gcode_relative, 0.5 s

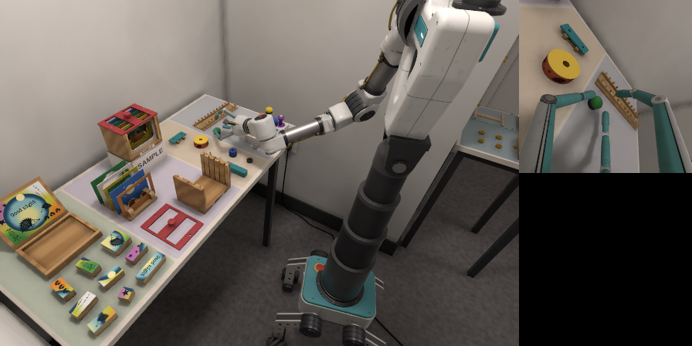R 629 -325 850, 77 -46 -44, -28 -86 42, 46, tips 0 -29 199, 26 15 199, -25 15 199. Base. Camera 216 709 1595, 16 -72 -68, -97 -25 4

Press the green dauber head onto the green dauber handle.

G91 G1 X-4.3 Y0.6 Z11.4 A4.6 B9.4 C2.2 S41.4
M100 (thumb) 0.0 -0.3 0.4
M100 (index) 0.3 -0.4 0.0
M100 (middle) -0.5 0.0 0.3
